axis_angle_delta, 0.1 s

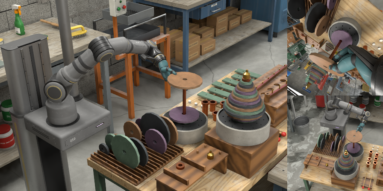R 395 381 260, 95 -22 21, 22 3 -98, 6, tips 11 27 104, 17 45 105, 6 47 105. Base. Camera 1501 -949 1089, -62 63 -47, 73 68 -4

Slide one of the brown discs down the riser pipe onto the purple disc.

position: 0.0 -0.3 -0.7; rotation: 0.75 -0.66 0.02 2.4; gripper: 0.0; thumb: 0.7 3.1 -1.5; index: -0.1 -1.8 -0.8; middle: -0.2 -1.5 -0.8
base: 0.0 0.0 0.0
